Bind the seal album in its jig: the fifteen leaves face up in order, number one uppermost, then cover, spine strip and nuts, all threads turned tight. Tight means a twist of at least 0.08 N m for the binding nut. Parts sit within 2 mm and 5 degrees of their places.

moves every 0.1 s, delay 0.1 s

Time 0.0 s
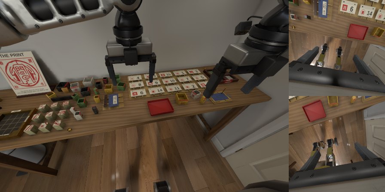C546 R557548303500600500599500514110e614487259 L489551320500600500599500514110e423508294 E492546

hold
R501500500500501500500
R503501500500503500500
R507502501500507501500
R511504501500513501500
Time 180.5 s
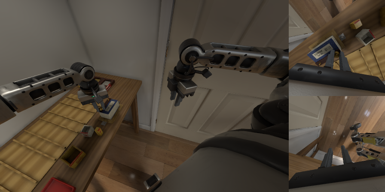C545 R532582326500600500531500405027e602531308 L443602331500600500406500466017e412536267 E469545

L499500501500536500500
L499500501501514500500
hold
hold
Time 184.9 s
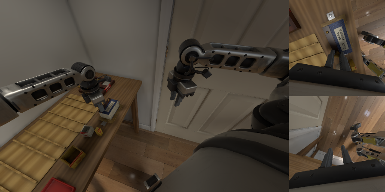C545 R532582326500600500531500405027e602531308 L444602332501600500543500410017e412537267 E469545

L498501499500561501500
L498501500500561501500
L498501500500561501500e500497500
L498500500500561501500
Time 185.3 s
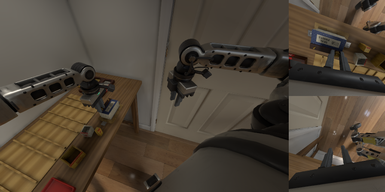C545 R532582326500600500531500405027e602531308 L444602331500600500467500406017e412537267 E469545

L498500500500561500500
L499500500500561500500
L499500501500561500500e501498501
L499500501500558501500
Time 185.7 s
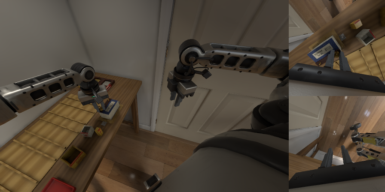C545 R532582326500600500531500405027e602531308 L443603331500600500406500466017e412537267 E469545

L499500501501537501500
L500500500500514500500
hold
hold
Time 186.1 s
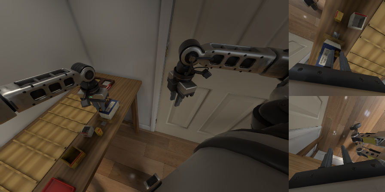C545 R532582326500600500531500405027e602531308 L443603332500600500400500510017e412536267 E469545

L499500500500475500510
L499500500500450500507e500498501
L500500500500440500500
L501500500500440500500
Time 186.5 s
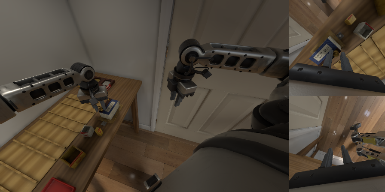C545 R532582326500600500531500405027e602530308 L443602332500600500407500464024e412536267 E469545

L501500500500439500500
L500500500500439500500e500499500
L500500500500439500500
L500499500500439500500
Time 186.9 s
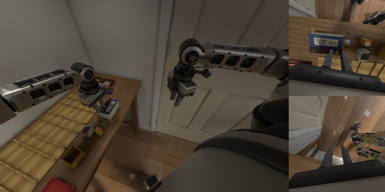C545 R532582326500600500531500405027e602531308 L443602332500600500480500402024e412536267 E469545

L500500499499439500500
L500500500499439500500e501500500
L500500500500439500500
L500499500500446500485
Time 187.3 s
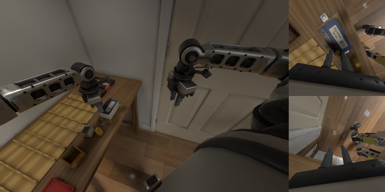C545 R532582326500600500531500405027e602531308 L443602331500600500555500416024e412537267 E469545

L500500500500486500500
L500500501500529500500e501496501
L500500500500550500500
L500500500500554500500
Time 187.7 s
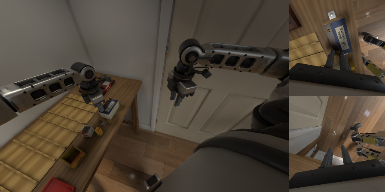C545 R532582326500600500531500405027e602531308 L443602331500600500557500418017e412537267 E469545

L500500500500555500500
L500500500500555500500
L500500500500555500500e500498500
L500500499500556500500
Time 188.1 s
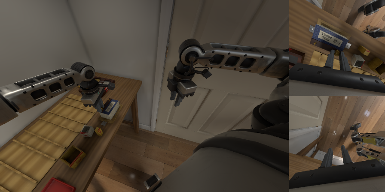C545 R532582326500600500531500405027e602531308 L443602332500600500472500404018e413537267 E469545

L500500499500556500500
L500500499500555500500e499497500
L499501499500555500500
L499501499500552500500
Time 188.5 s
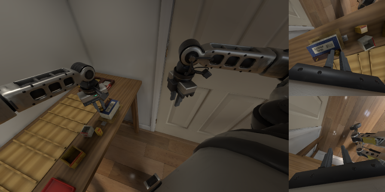C545 R532582326500600500531500405027e602530308 L443602332500600501416500445018e412536267 E469545

L499501499499533501500
L499501499499513501500
hold
L498500499500500500500
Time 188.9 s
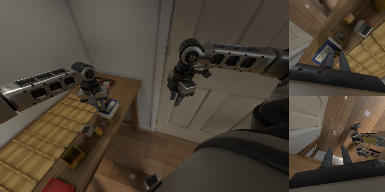C545 R532582326500600500531500405027e602531308 L444602332500600500402500483016e413536267 E469545

hold
hold
L499500499500514500500
L499500499500526500500
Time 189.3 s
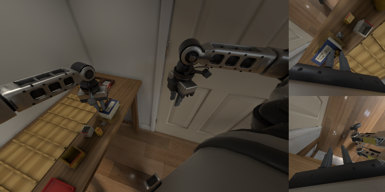C545 R532582326500600500531500405027e602531308 L444602332500600500401500485017e412536267 E469545

L498500499500521501500
hold
hold
hold
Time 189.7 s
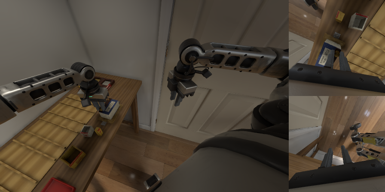C545 R532582326500600500531500405027e602531308 L444602331500600500400500508017e412536267 E469545

L498500500500515500500e500495501
L498500500500527500500
L498500500500521501500
hold
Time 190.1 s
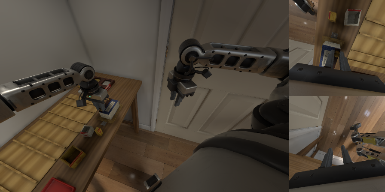C545 R532582326500600500531500405027e602531308 L443602331501600500405500531017e412536267 E469545

hold
hold
L499500500500500500513
hold
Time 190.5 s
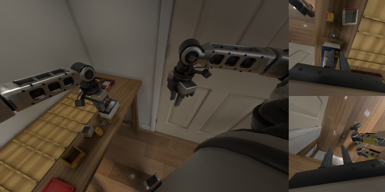C545 R532582326500600500531500405027e602531308 L443602331500600500406500534022e412536267 E469545

hold
hold
L500496500500492500500
L500489500500478500500
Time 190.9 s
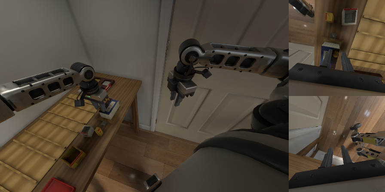C545 R532582326500600500531500405027e602531308 L443602331500600500406500533030e412536267 E469545

L498485495500475500500
L493487486500485500500
L486491474500493500500
L480492462500495500500
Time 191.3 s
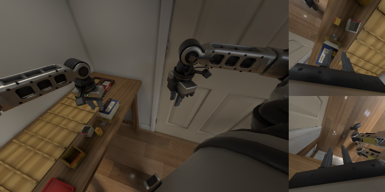C545 R532582326500600500531500405027e602531308 L441597327500600500400500506030e408533265 E469545

L477492455499494500500e462490467
L475491453499493500500
L475492453499492500500
L476492453500492500500
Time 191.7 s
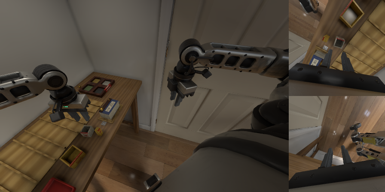C545 R532582326500600500531500405027e602531308 L431593309500600500400500496030e393530251 E469545

L476492453500491500500
L475492453499491500500
L475492453499491500500
L475492453499490500500e483494448
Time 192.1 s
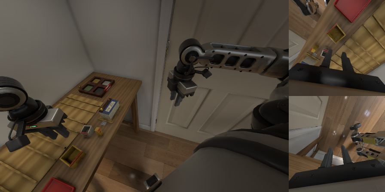C545 R532582326500600500531500405027e602531308 L420589286500600501402500482030e379528227 E469545

L476491453499490500500e489494446
L476492453499491500500e492495444
L475492453499491500500e497497443
L475492453499491500500
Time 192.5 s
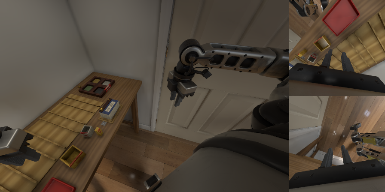C545 R532582326500600500531500405027e602530308 L410586269500600501405500470030e375526209 E469545

L477492455500492500500
L479493459500493500500
L483494467499494500500
L488496477499495500500
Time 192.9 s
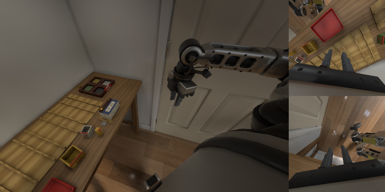C545 R532582326500600500531500405027e602531308 L401583250500600501409500458030e378526184 E469545

L493498487499497500500
L497499495
L499500499500499500500
hold
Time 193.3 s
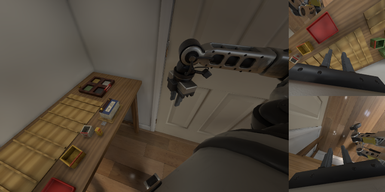C545 R532582326500600500531500405027e602531308 L398582245500600500411500455030e380527175 E469545

L500500500500500500500
B501500503
B502500510
B505500521
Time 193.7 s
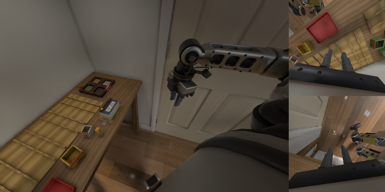C545 R532582326500600500531500405027e602531308 L398582245500600500411500455030e380527176 E469545

B508500532
R499500500 B511500543
L500501499 B513501552
R499500500 B515501561
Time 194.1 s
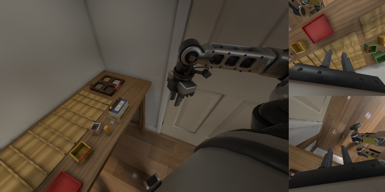C545 R532582326500600500531500405027e604531306 L398582245500600500411500455030e380527177 E469545

L499500499 B516501568
R499500501 B517501573
B519501577
B520502580
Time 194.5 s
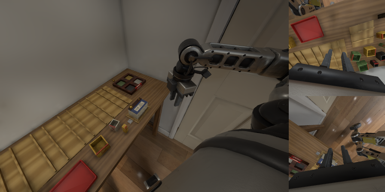C545 R531582326500600500531500405027e605531305 L398582245500600500411500455030e380527178 E469545

B520502581
B519502579
B518501576
B517501573
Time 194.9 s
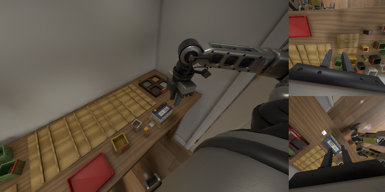C545 R532582326500600500531500405027e605531305 L398582245500600500411500455030e380527178 E469545

B516501567
B515501560
B513501551
R501500500 B510500542
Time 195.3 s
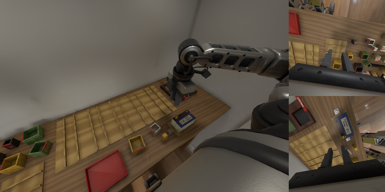C545 R532582326500600500531500405027e604531306 L398582245500600500411500455030e380527177 E469545

B507500532
R501500499 L501500500 B505500521
B502500510
R501500500 L500500501
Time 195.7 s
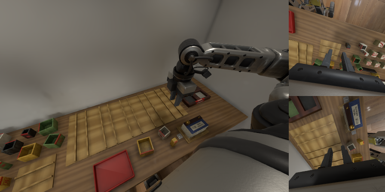C545 R532582326500600500531500405027e602531308 L398582245500600500411500455030e381527175 E469545

hold
hold
hold
hold
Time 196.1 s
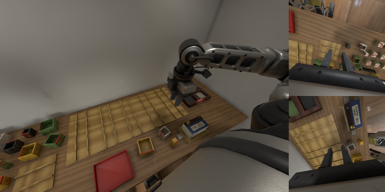C545 R532582326500600500531500405027e602531308 L398582245500600500411500455030e381527175 E469545

hold
E486502
E458507
E424513
E396519
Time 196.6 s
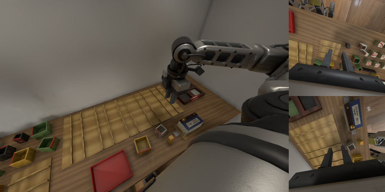C546 R523582328500600500540500408027e595530317 L397582236500600500415500447030e386526165 E464546

E383521
E390520
E416515
hold
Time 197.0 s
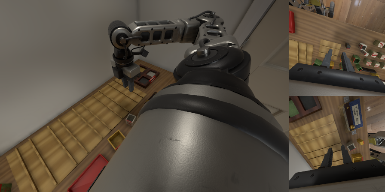C551 R476580330500600500577500436027e545529353 L405580191500600500448500414030e427525123 E437551

hold
hold
hold
hold
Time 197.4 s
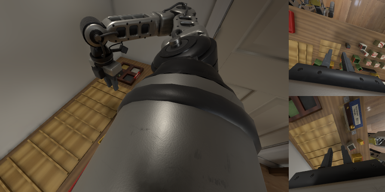C552 R464580327500600500584500446027e530528358 L411580181500600500459500409030e441524115 E430552

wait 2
R496502511501494500503
R491505523502488499500
R486508535502483498500
R482510544503479499500
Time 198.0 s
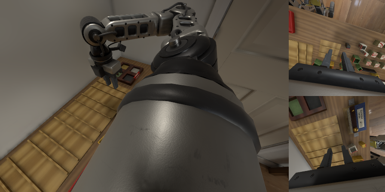C552 R463581332500600501588500453030e530529358 L411580181500600500459500409030e441524115 E430552

R481510548503475499500
R480510549504473499500
R479510549505471500500
R479510549505470501500
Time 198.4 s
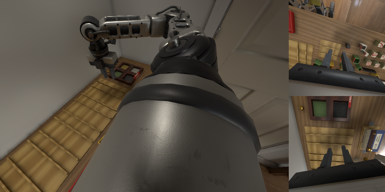C552 R455585352501600505599499486030e526531358 L411580181500600500459500409030e441524115 E430552

R479510549505470501500
R479510549505470501500
R478510548505471502500
R478510548504473502500
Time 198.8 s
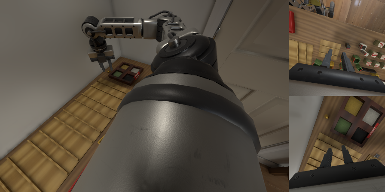C552 R446589372497599511596500529030e520534358 L411580181500600500459500409030e441524115 E430552

R478512548504476502500
R479515545503479502500
R484523534503484502500
R490530522502489502500
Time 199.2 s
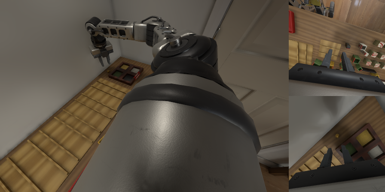C552 R437595392490599513579500561030e510538358 L411580181500600500459500409030e441524115 E430552

R495528510501494501500
R498521503
R499510500
hold
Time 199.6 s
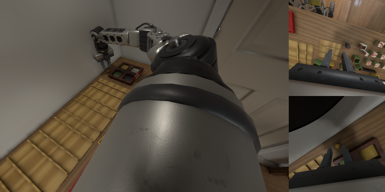C552 R435606398487598513573500569030e504543356 L411580181500600500459500409030e441524115 E430552

hold
R500500500
R500502500
R500511501
R499520502
